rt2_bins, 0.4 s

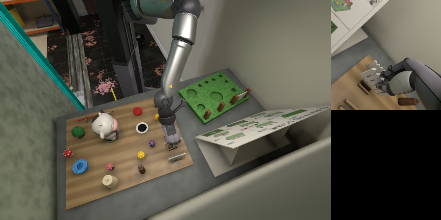R 308 -617 90, 0 1 -100, 47 -88 -1, 1, tips 13 32 105, 20 45 106, 5 45 106, -8 35 48. Base. Camera 309 -852 702, -8 53 -84, 99 17 1

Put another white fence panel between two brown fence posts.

0 132 179 162 127 129 137 255 128 128 128 128 128 128 128 128 128 128 129 127 128 128 128
